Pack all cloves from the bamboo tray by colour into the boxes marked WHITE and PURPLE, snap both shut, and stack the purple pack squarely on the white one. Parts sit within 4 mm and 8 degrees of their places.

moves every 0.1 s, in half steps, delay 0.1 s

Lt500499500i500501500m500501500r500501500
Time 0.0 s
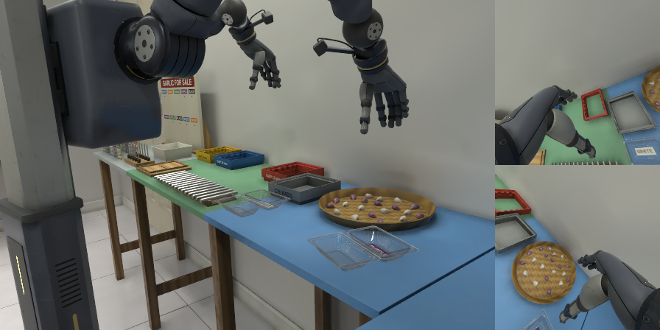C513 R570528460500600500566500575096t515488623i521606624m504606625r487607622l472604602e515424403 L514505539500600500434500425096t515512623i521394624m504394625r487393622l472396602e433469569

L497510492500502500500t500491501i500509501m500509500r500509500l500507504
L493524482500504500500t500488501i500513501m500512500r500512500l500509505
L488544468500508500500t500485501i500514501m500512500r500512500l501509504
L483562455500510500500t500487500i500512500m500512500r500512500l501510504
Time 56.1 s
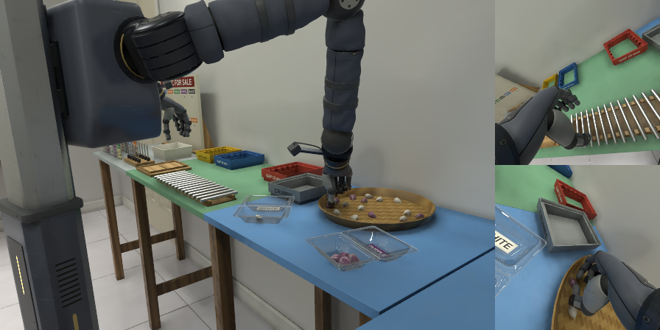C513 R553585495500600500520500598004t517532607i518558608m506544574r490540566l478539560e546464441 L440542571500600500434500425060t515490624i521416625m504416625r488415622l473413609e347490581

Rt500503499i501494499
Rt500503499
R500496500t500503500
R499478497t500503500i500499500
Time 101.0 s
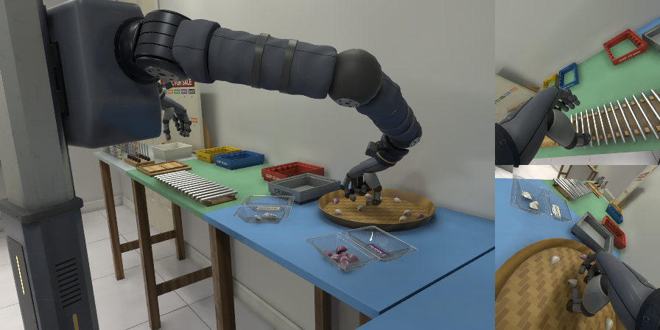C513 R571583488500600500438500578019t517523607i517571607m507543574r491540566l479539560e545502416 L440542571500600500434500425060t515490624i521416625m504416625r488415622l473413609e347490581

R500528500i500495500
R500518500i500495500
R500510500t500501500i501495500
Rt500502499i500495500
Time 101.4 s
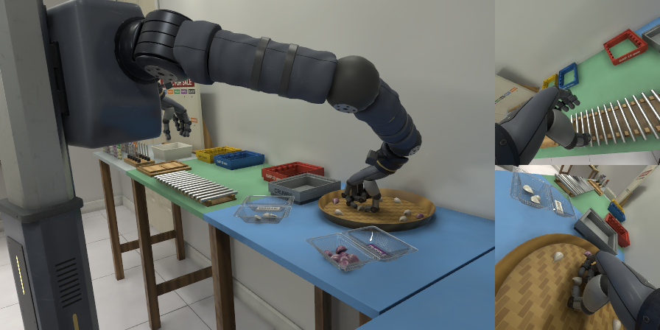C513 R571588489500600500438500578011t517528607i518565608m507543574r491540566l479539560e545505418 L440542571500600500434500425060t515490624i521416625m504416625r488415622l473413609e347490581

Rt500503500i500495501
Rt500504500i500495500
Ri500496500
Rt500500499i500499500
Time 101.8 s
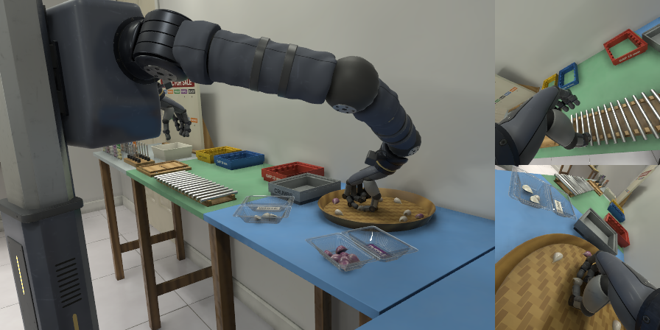C513 R571588489500600501438499578006t517531607i518560608m507543574r491540566l479539560e545505418 L440542571500600500434500425060t515490624i521416625m504416625r488415622l473413609e347490581

Rt501502498i501497498m500500498r499500498l500500498
R502504496t501503498i501496498m500500497r500500497l500500497
R501496498t500504499m500500497r500500497
R499484497i500495499m500500497r500500497l501500497
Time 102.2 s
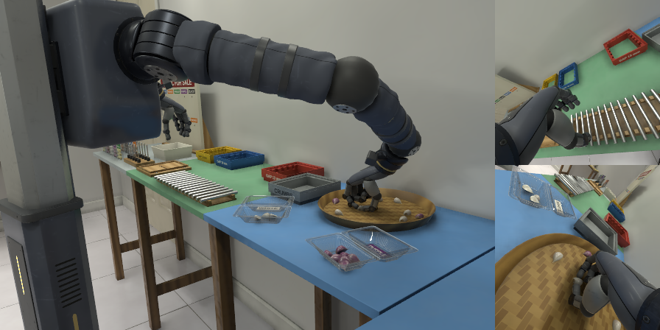C513 R571588489500600501438499578004t518532606i519559607m507543573r490540564l479539558e545505418 L440542571500600500434500425060t515490624i521416625m504416625r488415622l473413609e347490581

R496466498i501494498m500500497r500500497
R488450497500498500500m500500497r500500497l501501498e502468477
R461444494500496500500m500500497r500500497l500500498
R431450489500494500500
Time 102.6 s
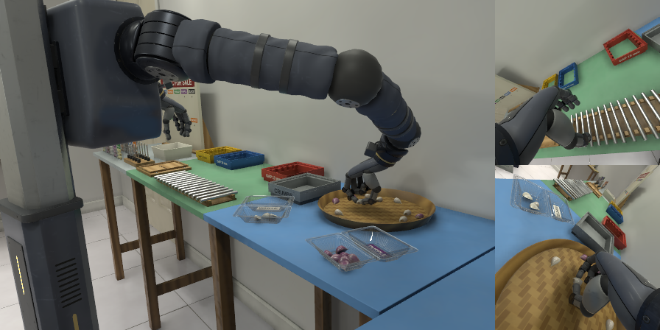C513 R570582488500600500437500578003t518533606i518559609m507543569r490540560l479539555e545501414 L440542571500600500434500425060t515490624i521416625m504416625r488415622l473413609e347490581

R410464487500494500500m500500497r500501498l500501498
R400478484499494502500
R395492485499492502500
R395498485499492502500m500501498r499501499l500501499
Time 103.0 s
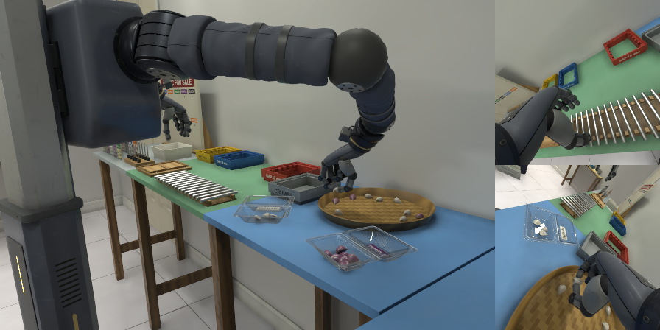C513 R551574486500600500434500575003t518533606i519559609m507544565r491541558l479540553e543495403 L440542571500600500434500425060t515490624i521416625m504416625r488415622l473413609e347490581

R395502485500492500500
R395504485500494500500
R397510485501494503500r500502499
R405518487501492503500
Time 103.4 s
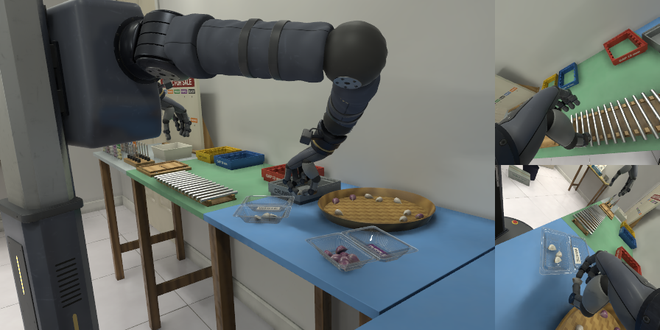C513 R528574482501600500430501571004t518533606i519559609m507544563r490541557l479541552e540494396 L440542571500600500434500425060t515490624i521416625m504416625r488415622l473413609e347490581

R426530489e503502503
R450540494500496500500
R475538498
R492532499
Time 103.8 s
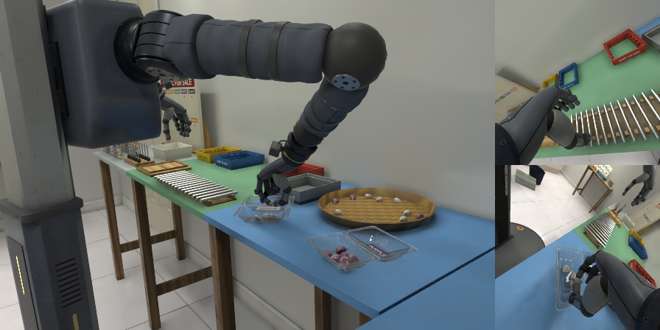C513 R512580480500600500427500568004t518533606i519559609m507545563r490543556l479541552e540495397 L440542571500600500434500425060t515490624i521416625m504416625r488415622l473413609e347490581

R501518498
R501506498
R500500500
hold
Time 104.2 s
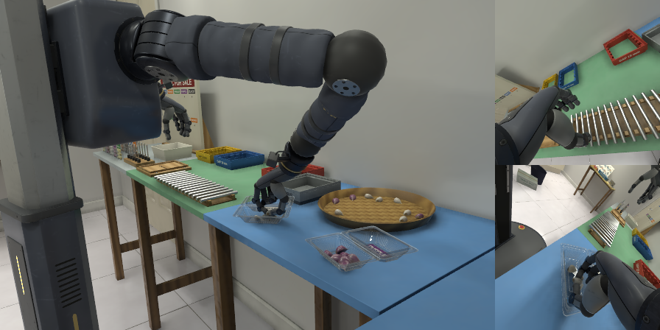C513 R511584480500600500427500568004t518533606i519559609m507545563r490543556l479541552e540497398 L440542571500600500434500425060t515490624i521416625m504416625r488415622l473413609e347490581

Rt499501499i500495497
Rt500501500i500498499
R500498500t500499500i500501500
R500496500t500498500i500502500
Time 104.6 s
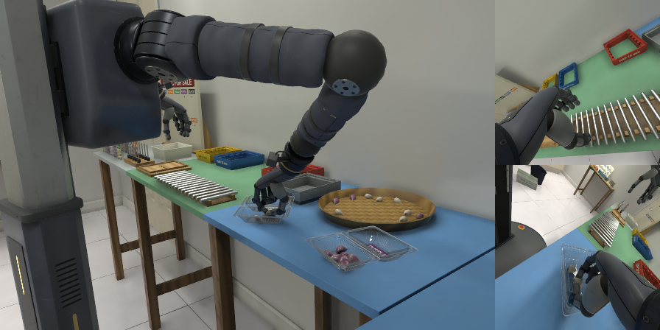C513 R511584480500600500427500568004t518533606i518559609m507545563r490543556l479541552e540497398 L440542571500600500434500425060t515490624i521416625m504416625r488415622l473413609e347490581

R500492500t500496501i500504500
R502478501500502500500t500495500i500505500
R504462500500506500500t499491501i499510500m500499505r500499502l500499502
R519458497500516500500t499494500i499508499m500499507r500497504l500498506
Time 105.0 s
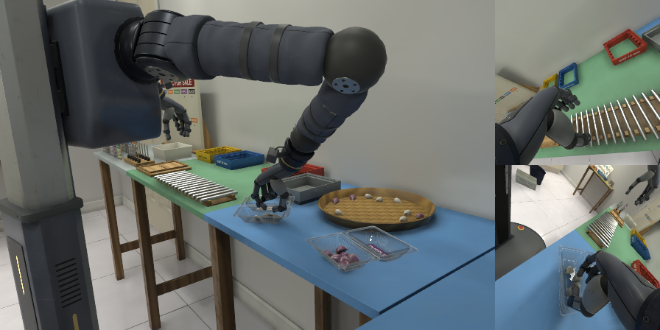C513 R511580480500600500428500569014t518526607i518566609m507544565r490543557l478541552e540495396 L440542571500600500434500425060t515490624i521416625m504416625r488415622l473413609e347490581

R534462497500528500500m500499507r500499505
R542474499500536500500i499501499m499500506r500499503
R543486497500538500500r500500502
R543494497500538500500r500500502l500500502
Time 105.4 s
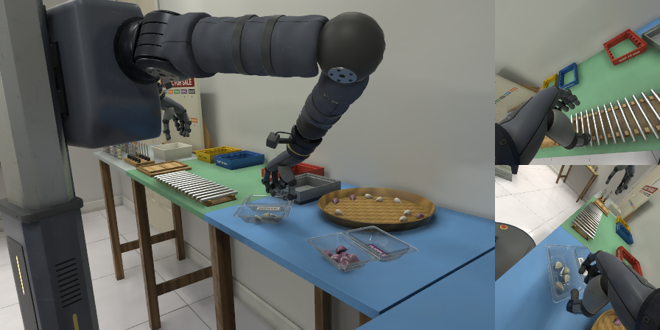C513 R519574479500600500444500583019t517523607i517571608m506543573r490541562l478539557e537491391 L440542571500600500434500425060t515490624i521416625m504416625r488415622l473413609e347490581

R543498497500538500500r500500502
R543500497500538500500r500500502l501500501
R543500497500538500500r500500502l501500501
R543500497500538500500r500500502
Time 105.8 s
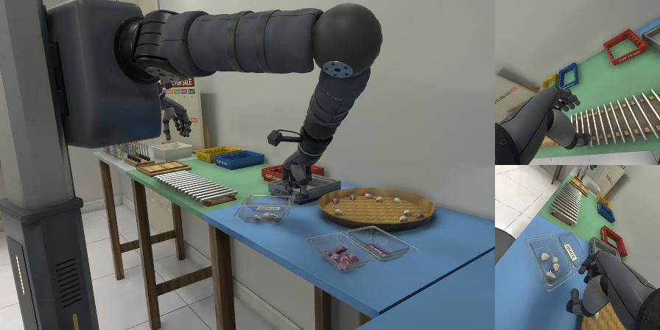C513 R528573479500600500470500596020t517523607i517571608m506543574r490541564l479539559e535489386 L440542571500600500434500425060t515490624i521416625m504416625r488415622l473413609e347490581

R543500497500538500500
R543500497501538498500
R543500497501538498500
R543500497500538500500
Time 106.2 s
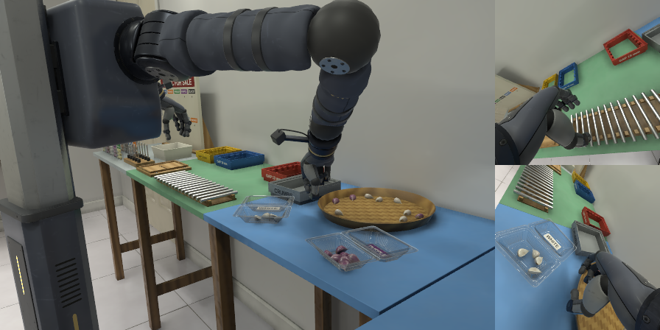C513 R538573478500600500499500600020t517523607i517571608m506543574r490541566l479539560e533488384 L440542571500600500434500425060t515490624i521416625m504416625r488415622l473413609e347490581

R543500497500538500500
R543500497500540500500
R545498498500540500500
R544498500500538500500
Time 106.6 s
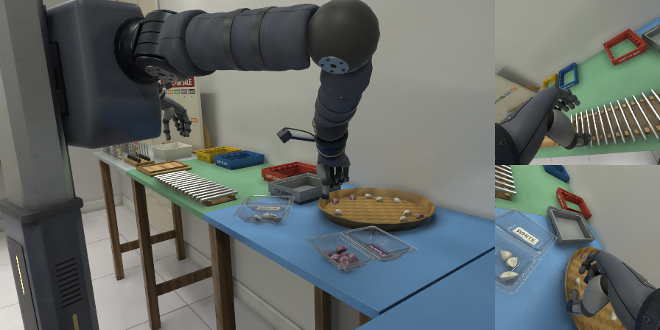C513 R547573477500600500528500596020t517523607i517571608m506543574r490541566l479539560e533488383 L440542571500600500434500425060t515490624i521416625m504416625r488415622l473413609e347490581

R542500499500538500500
R543500497500538500500
R543500497500538500500
R543500497500540500500
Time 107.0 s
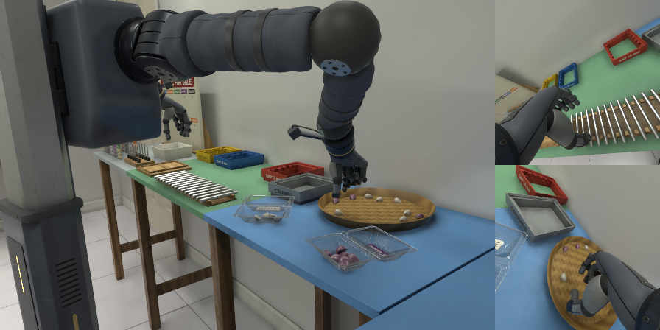C513 R557573477500600500554500584020t517523607i517571608m506543574r490541566l479539560e534489385 L440542571500600500434500425060t515490624i521416625m504416625r488415622l473413609e347490581

R542500499500540500500
R542500499498538499500
R543500497498538499500
R543500497500538500500
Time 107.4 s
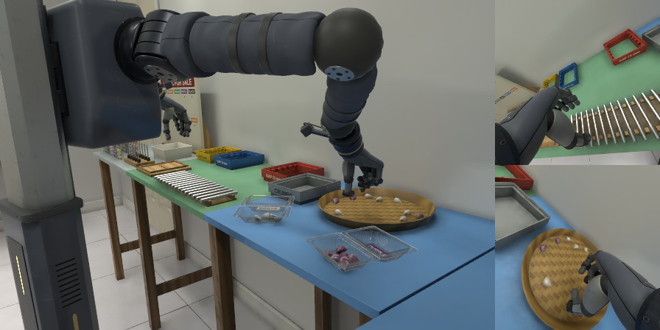C513 R566573476500600500577500564020t517523607i517571608m506543574r490541566l479539560e536490388 L440542571500600500434500425060t515490624i521416625m504416625r488415622l473413609e347490581

R543498497501538498500e513504521
R543500497500538500500e515502526
R542500499500538500500
R542500499498538499500
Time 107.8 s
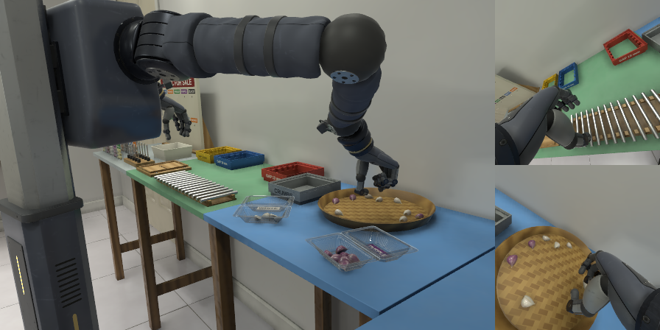C513 R576573476500600500592500539020t517523607i517571608m506543574r490541566l479539560e538492392 L440542571500600500434500425060t515490624i521416625m504416625r488415622l473413609e347490581

R543500497498538499500
R543500497500538500500
R543502497500536500500
R542506499500536500500
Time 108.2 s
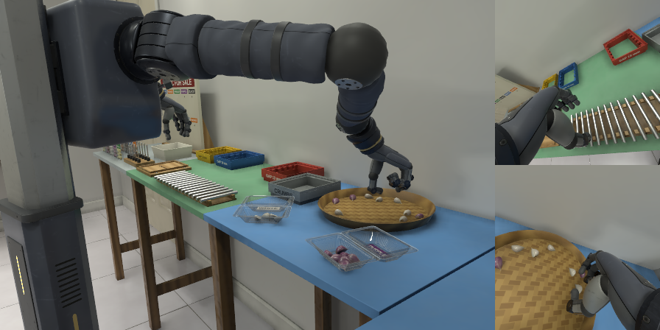C513 R585573475500600500599500511020t517523607i517571608m506543574r490541566l479539560e541494398 L440542571500600500434500425060t515490624i521416625m504416625r488415622l473413609e347490581

R540514498498536499500
R536526498498532499500
R529536498501526498500
R516536498501516498500
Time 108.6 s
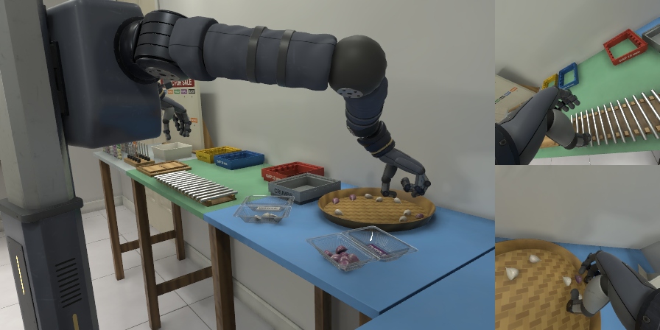C513 R594578475499600500599501486020t517523607i517571608m506543574r490541566l479539560e544498407 L440542571500600500434500425060t515490624i521416625m504416625r488415622l473413609e347490581

R507528499
R503518499500502500500
R500508500
hold
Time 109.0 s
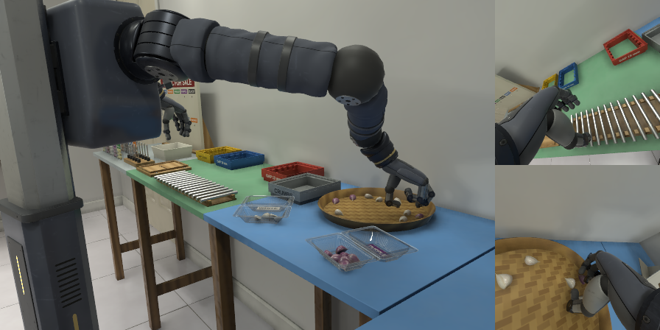C513 R595583475500600500598500480020t517523607i517571608m506543574r490541566l479539560e544501410 L440542571500600500434500425060t515490624i521416625m504416625r488415622l473413609e347490581

hold
R499514502t500505499i500496500
R499526502i500495500
R499526502i500495500
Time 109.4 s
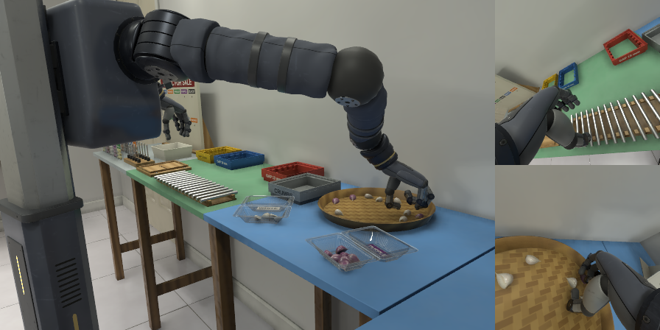C513 R595585475500600500598500481016t517525606i517569608m506543574r490541566l479539560e544502411 L440542571500600500434500425060t515490624i521416625m504416625r488415622l473413609e347490581

R500520500t500502500i500495500
Ri500495500
Rt500502500i500495500m500500501
R497504501t500503500i500495500
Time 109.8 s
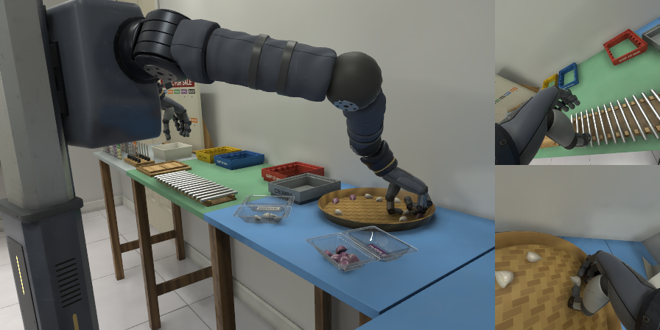C513 R596588475500600500598500480010t517528606i518563607m506543574r490541566l479539560e544503412 L440542571500600500434500425060t515490624i521416625m504416625r488415622l473413609e347490581

Rt500504500i500495500
Rt500504500
Rt501500500i500499500
Rt501502499i501498499m500501498r500500499l500500498
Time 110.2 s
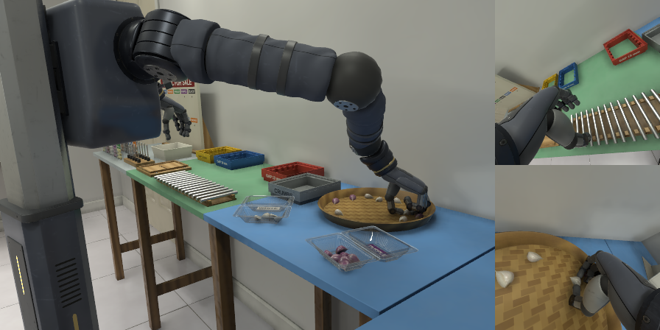C513 R595588475500600500598500480005t517531607i518560608m506543574r490541566l479539560e544503412 L440542571500600500434500425060t515490624i521416625m504416625r488415622l473413609e347490581

R498504499t501503498i501497498m500500497r500500497
R498496499t501504498i501496498m500500497l501500497
R498484499i500495499m500500497r500500497
R497462501500498500500i500496499m500500497r500500497l501501498e502478490
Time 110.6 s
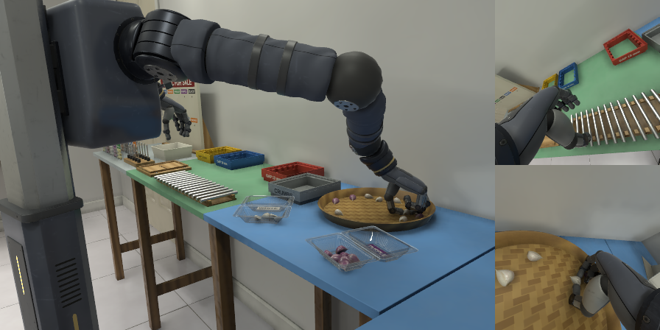C513 R595588475500600500598500481005t518532606i519559607m506543571r490541563l479539557e544503412 L440542571500600500434500425060t515490624i521416625m504416625r488415622l473413609e347490581

R493446501500494500500m500500497r500500497l500500498
R477442503500482500500
R462450503500470500500m500500497r500500497l500500498
R456466505500464500500
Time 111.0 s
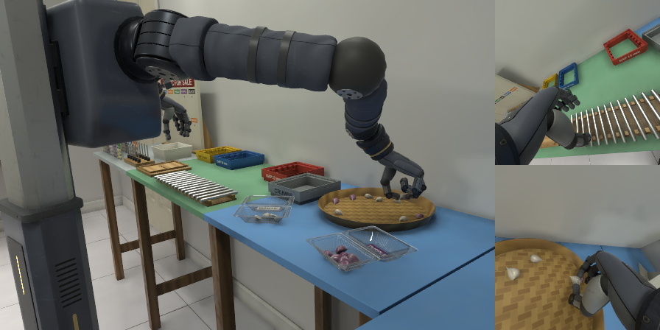C513 R592577475500600500600500490004t518532607i518559607m506543568r490541560l479540555e544498407 L440542571500600500434500425060t515490624i521416625m504416625r488415622l473413609e347490581

R454482506500462500500t499503498m500500497r500501498l500501498
R452494505500462500500
R452500505499462502500m500501498r499501499l500501499
R454500506499462502500
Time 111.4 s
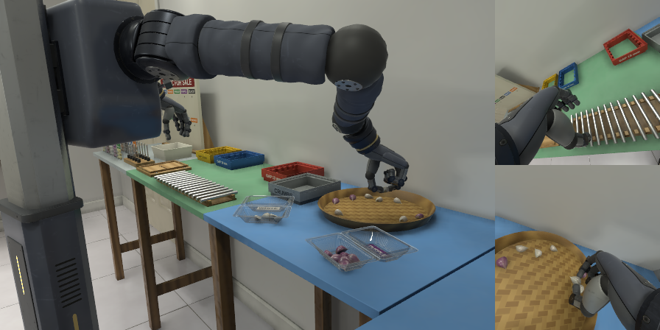C513 R581573477500600500598500519004t517532607i518559607m506544564r490541558l479541552e541495399 L440542571500600500434500425060t515490624i521416625m504416625r488415622l473413609e347490581

R454500506500462500500
R452500505500462500500r500501499
R452502505500460500500
R454500506502462501500
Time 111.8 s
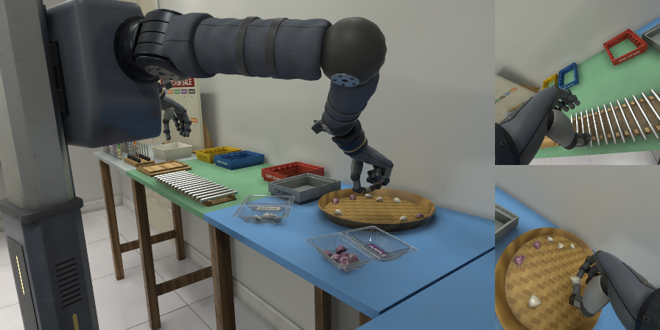C513 R571573478500600500588500547005t517532607i518559607m506544563r490542557l478541552e539493393 L440542571500600500434500425060t515490624i521416625m504416625r488415622l473413609e347490581

R454500506502462501500
R454500506500462500500
R452500505499462502500
R452500505499462502500
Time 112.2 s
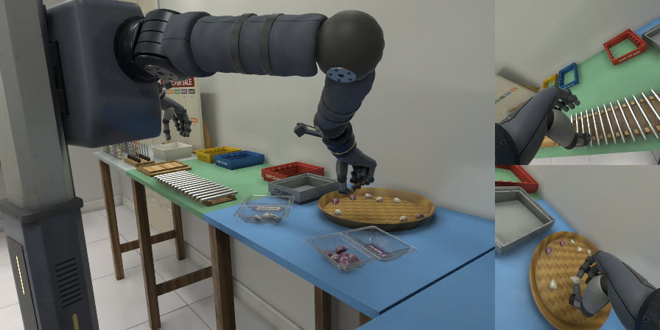C513 R561573479501600500571500570005t517532607i518559607m506544563r490542557l478541552e537491389 L440542571500600500434500425060t515490624i521416625m504416625r488415622l473413609e347490581

R454500506500462500500
R454500506500462500500
R452500505502462501500
R452500505502462501500
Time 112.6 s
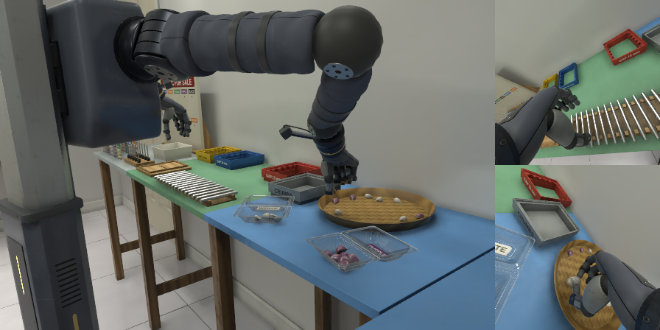C513 R550573481500600500548500588005t517532607i518559607m506544563r490542557l478541552e535490387 L440542571500600500434500425060t515490624i521416625m504416625r488415622l473413609e347490581

R454500506499462502500
R454500506499462502500
R453500508500462500500
R452500505500462500500
